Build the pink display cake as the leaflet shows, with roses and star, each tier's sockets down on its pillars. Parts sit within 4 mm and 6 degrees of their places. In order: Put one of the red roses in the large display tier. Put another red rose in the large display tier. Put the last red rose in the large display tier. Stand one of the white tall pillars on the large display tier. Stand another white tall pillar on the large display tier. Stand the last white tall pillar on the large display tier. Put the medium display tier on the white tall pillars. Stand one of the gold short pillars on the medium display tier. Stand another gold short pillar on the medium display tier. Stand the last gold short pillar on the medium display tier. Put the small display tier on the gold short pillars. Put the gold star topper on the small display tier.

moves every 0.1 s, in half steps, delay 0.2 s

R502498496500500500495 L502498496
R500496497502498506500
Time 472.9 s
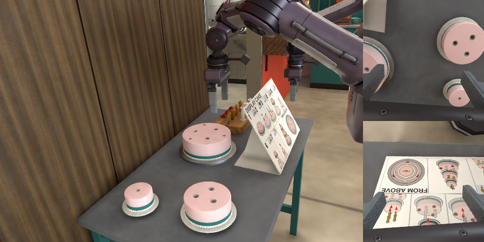C524 R617620558500600500459500409110e682520539 L525591477500600500459500409110e545512404

R497490497506492513486
R497486497510488521500
R496484495511484525491
R495482494509484529500
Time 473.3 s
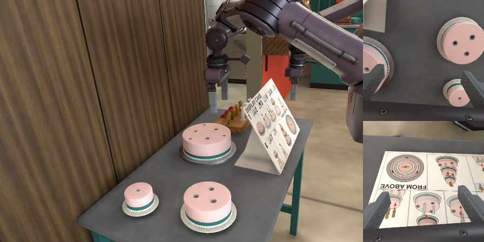C524 R616618558491600503464500407096e687517534 L525591477500600500459500409110e545512404

R495480494510484531492
R493480495510484531500
R493480495507482530492
R495480494506482532500
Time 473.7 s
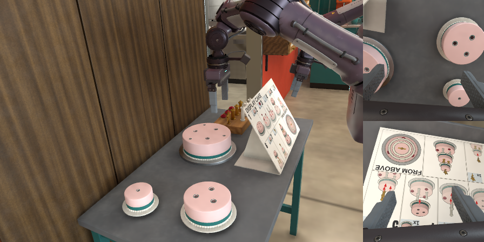C524 R614614557466594508477500403073e698515522 L525591476500600500459500409110e545512404

R495480494506484532492
R495478491506484532500
R496478493503482531492
R496478493503482531500
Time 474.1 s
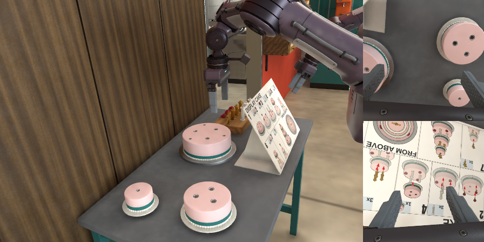C524 R613610556446584507488500401063e706517511 L525591477500600500459500409110e545512404

R496478493500484531489
R495480491499484530500
R497480490501484528500
R498482491499486524500
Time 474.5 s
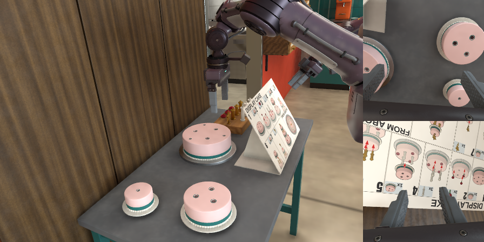C524 R612606555428569499502500400044e711521506 L525591477500600500459500409110e545512404

R499484493498490520500
R499490493499494514500
hold
hold
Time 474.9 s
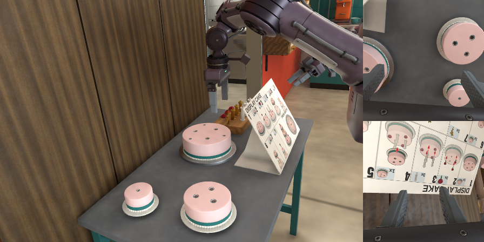C524 R611603554418557492510500400044e714525505 L525591477500600500459500409110e545512404

hold
hold
R502498496
hold
R502496496
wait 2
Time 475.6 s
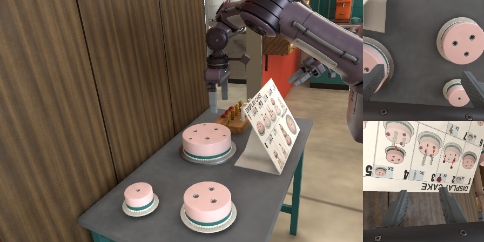C524 R611603554418557492510500400044e714525505 L525591477500600500459500409110e545512404

hold
R500494497 L500494497
R500480497e497482505 L500480497e501484504
R502462496e498464504 L502464496e501466504
R502452496e498456504 L502452496e501456504
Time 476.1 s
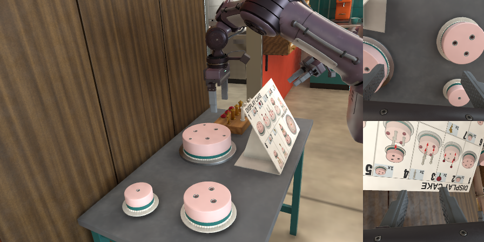C524 R611601554418557492510500400044e714524505 L525589477500600500459500409110e545511404

R502454496e500458506 L502454496e501458504
R500460497e498460510 L503460497e500460506
R500476497e498472510 L502476499e498474504
hold
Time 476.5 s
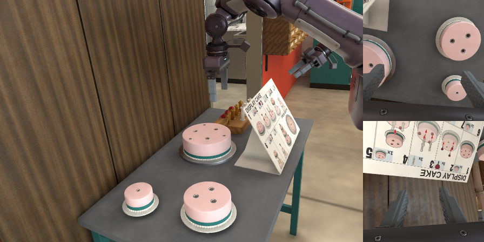C524 R611591554418557492510500400044e714514505 L525579477500600500459500409110e545501404

hold
L502498496
hold
hold
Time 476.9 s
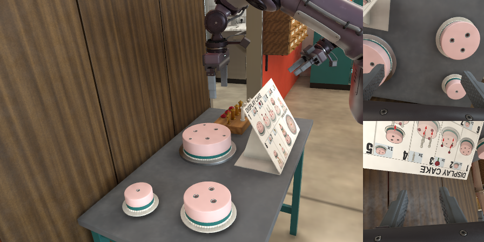C524 R611591554418557492510500400044e713512505 L525578477500600500459500409110e545500404

B502497503
B509489515
B519478531
B527467546
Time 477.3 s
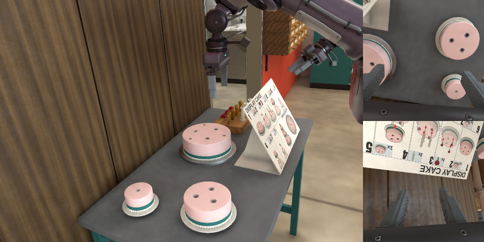C524 R609590554418557491511500401044e711512509 L524578476500600500460500408110e544500405

B533460554
B536459557
B533462553
B526469543
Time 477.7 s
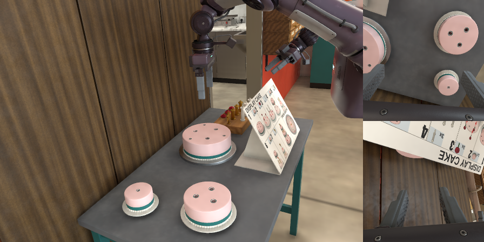C524 R578591572421557476529499404044e691513539 L508579480500600499477499403110e542500411

B517480529
B507492513
hold
R509494496
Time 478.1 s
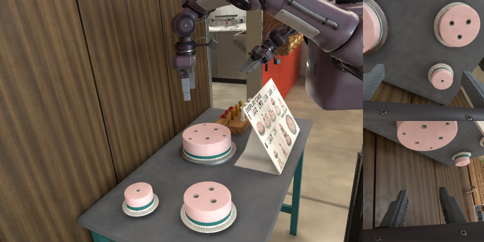C524 R564591575424557470536500407044e677512554 L501579478500600500484500401110e540500411

hold
hold
hold
hold
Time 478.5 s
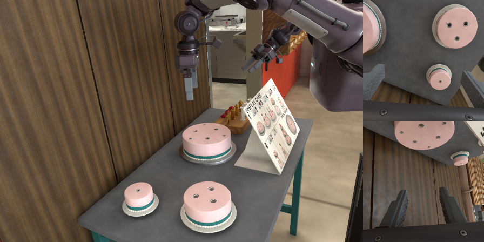C524 R566590574423557471536500407044e677512554 L503578477500600500484500401110e540500413

hold
hold
hold
R491516522502506495500
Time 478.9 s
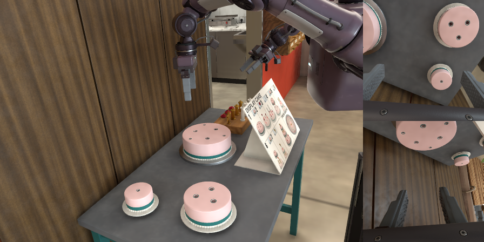C524 R565590574423557471536500407044e677512554 L502578477500600500484500401110e540500413

R476536551505512487500
R470550572506514480500
R471556580507518477500
R477560582508520474500
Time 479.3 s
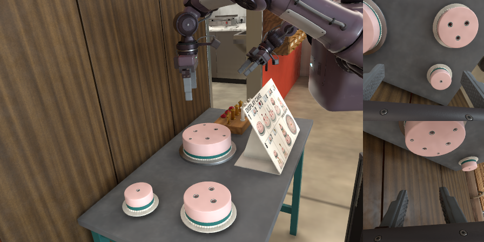C524 R560599587428566479527499404044e670514563 L502578478500600500484500401110e540500413

R486560582508520474500
R495560584505520473500
R503560587505520473500
R510560588503522474500
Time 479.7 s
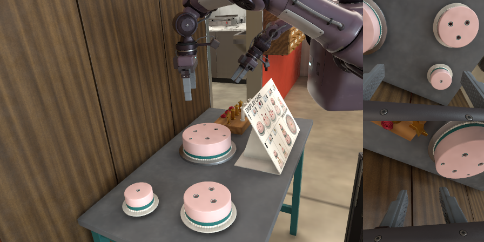C524 R557611603439578491515499401044e658518575 L502578478500600500484500401110e540500413

R517562587502522472500
R527560585502520472500
R537558582501520473500
R543556577500520476500
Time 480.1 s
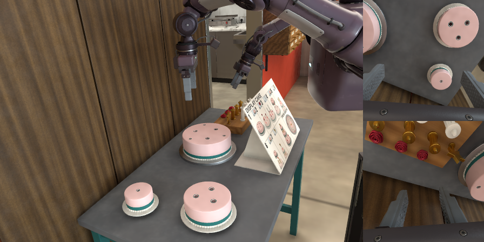C524 R561627625458591501497499400044e645525583 L502578478500600500484500401110e540500413

R545552572500518476500
R537540555500514480500
R528526536500510487500
R515510517
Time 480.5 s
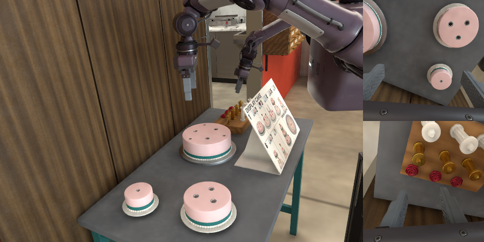C524 R569638640473596504485499401044e635534587 L502578478500600500484500401110e540500412

hold
hold
R503496496500500500500
hold
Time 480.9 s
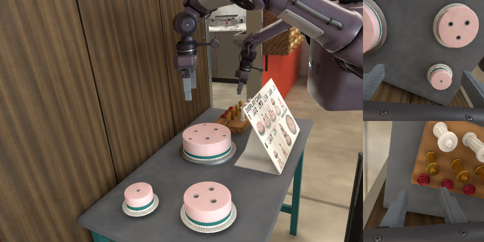C524 R570638641474597504484500401044e634536588 L502578478500600500484500401110e540500412

hold
R487520500
R470544503
R462562504
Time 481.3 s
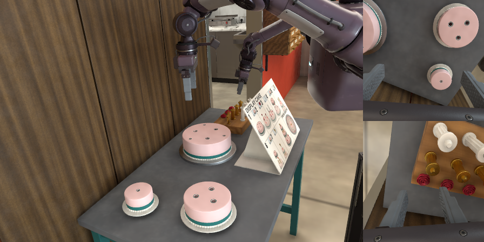C524 R569640642474597504484500401044e632538588 L502578478500600500484500401110e540500413

R461568507
R470568503
R485560501
R498546496
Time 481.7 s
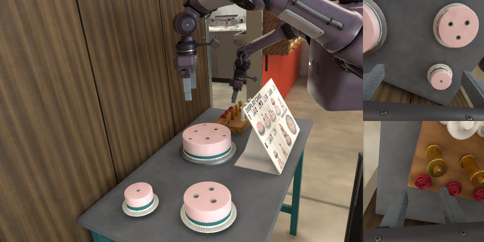C524 R560655643474597504484499401044e621552588 L502578478500600500484500401110e540500412

R503530496
R503514496
R503504496
hold
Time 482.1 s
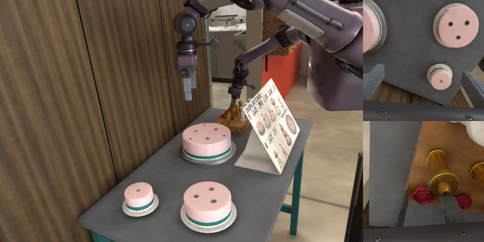C524 R560663643474597504484500401044e617557587 L502578478500600500484500401110e540500412

R503496496500500500471
hold
R503498496
R503498496
hold
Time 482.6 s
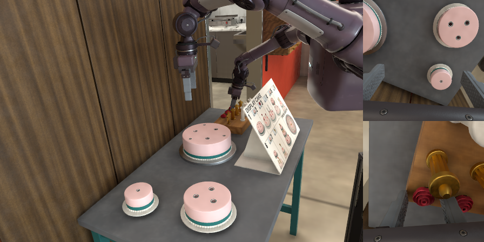C524 R560663644474597504484500401038e617557587 L502578478500600500484500401110e540500412

hold
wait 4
R504496494
hold
R503496496
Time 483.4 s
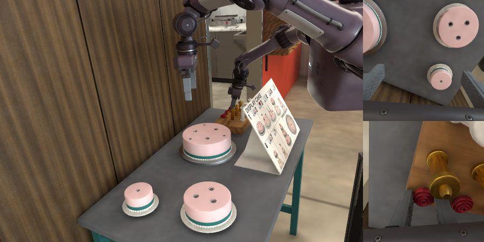C524 R560663643474597504484500401028e617557587 L502578478500600500484500401110e540500412

hold
hold
R503484496
R503470496502500499500
R505460496
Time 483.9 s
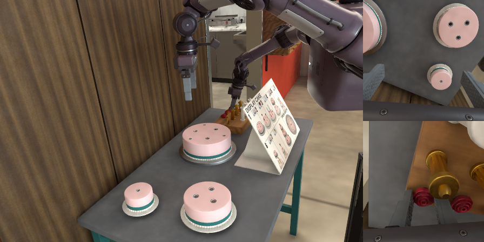C524 R560662643474597504484500401028e618557587 L502578478500600500484500401110e540500412

R502452490
R487442473
R472436449
R460438428
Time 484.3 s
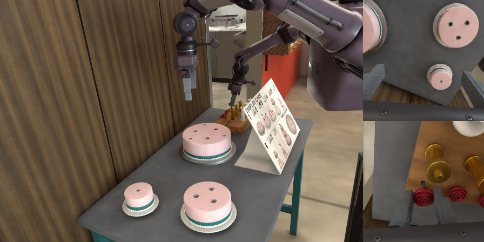C524 R559654642475597505484501401028e623550589 L502578478500600500484500401110e540500412

R453444418
R448452414
R447460410
R446470408
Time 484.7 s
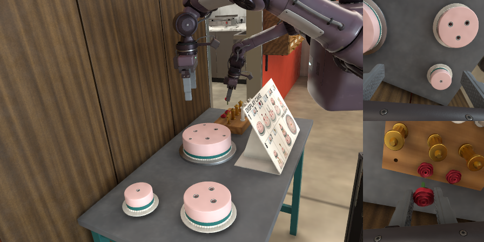C524 R548640625475597505484501401028e627543589 L502578477500600500484500401110e540500412

R443480407
R442490406
R441498404
R442506406e450536497
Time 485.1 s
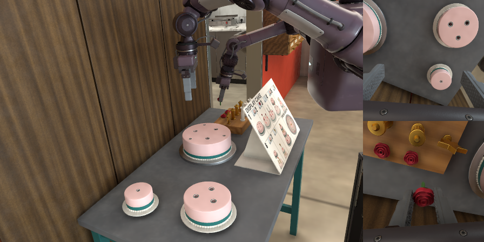C524 R536636605475597505484501401028e623546589 L502578478500600500484500401110e540500413

R444510405e439538493
R443514407e438540490
R449520411
R459516431
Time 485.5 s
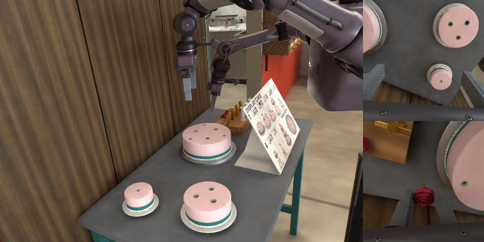C524 R523639584475597505484501401028e612554588 L502578478500600500484500401110e540500413

R473510451
R488504475
hold
hold
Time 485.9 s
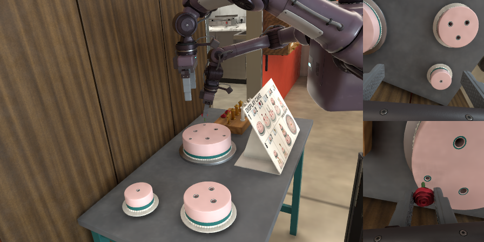C524 R516641573475597505484501401028e605559585 L502578478500600500484500401110e540500413

hold
hold
hold
R499498498
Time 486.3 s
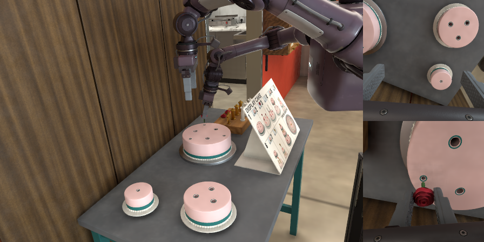C524 R516642573475597505484500401028e605559585 L502578478500600500484500401110e540500413

hold
hold
hold
R503502496
R503506496
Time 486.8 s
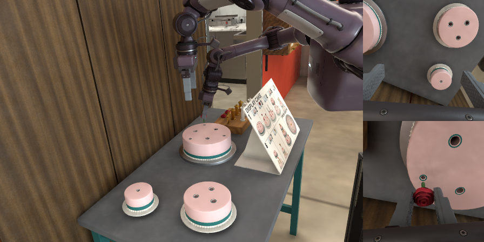C524 R516642573475597505484500401028e604559585 L502578478500600500484500401110e540500413

R501510497
R502512499
R504522498
R504528498
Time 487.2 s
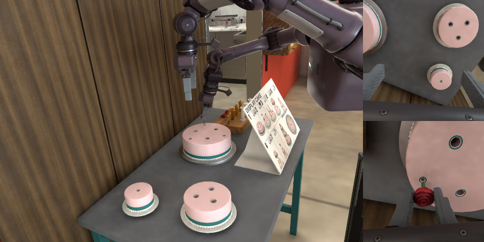C524 R515645573475597504484500401028e604560585 L502578478500600500484500401110e540500413

R501528497
R501522497500500500516
R503512496
hold
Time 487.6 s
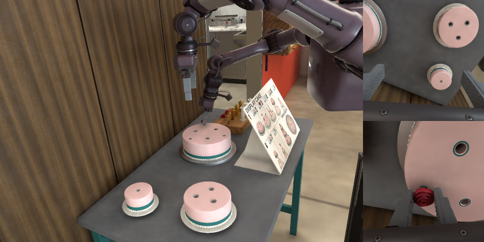C524 R516650573475597504484500401028e603562584 L502578478500600500484500401110e540500413

R502498499
hold
hold
hold
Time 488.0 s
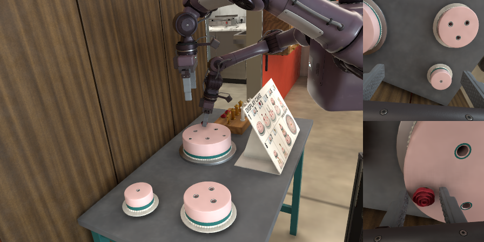C524 R516651573475597504484500401044e603563584 L502578478500600500484500401110e540500413

hold
R503476496
R505454502
R524452524
R545462549
R560476567
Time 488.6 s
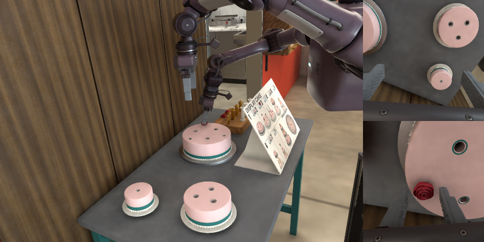C524 R517644576475597505484500401044e606559586 L502578478500600500484500401110e540500413

R567486577
R569492580
R568494579
R570496578500502500500
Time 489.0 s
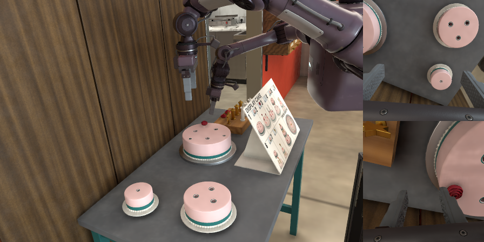C524 R531641592475597504484500401044e620550589 L503578478500600500484500401110e540500413

R570498578
R570498578
R570498578
R568498579501500502500
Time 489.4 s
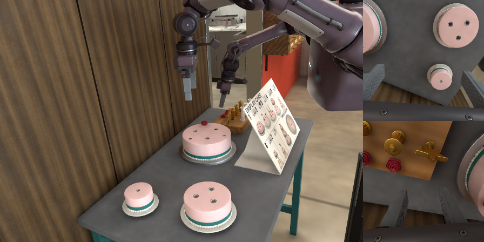C524 R544640608475597504483500401044e629541589 L502578478500600500484500401110e540500412

R564498574
R551498558
R536498538
R519498517
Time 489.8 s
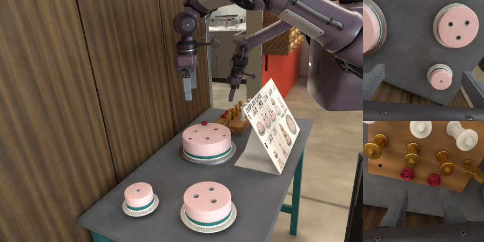C524 R559640626474596504483500401044e633536588 L502578478500600500484500401110e540500412

hold
hold
hold
R487518500
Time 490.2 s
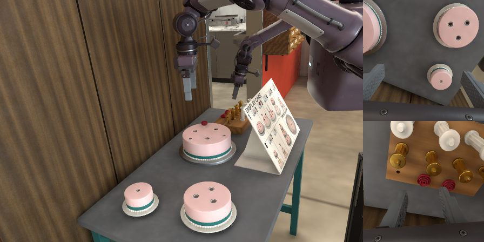C524 R561641629474597504483500401044e633535588 L502578478500600500484500401110e540500412

R472540502
R464558504
R464564504500498500500
R476562500
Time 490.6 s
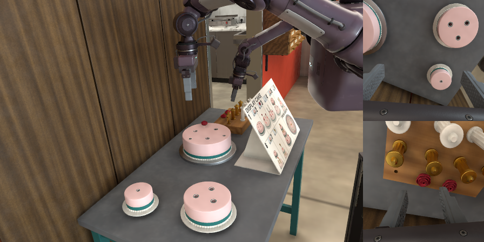C524 R557647630474597504483500401044e628543589 L502578478500600500484500401110e540500413

R488554499
R499542498
R503530496
R503514496
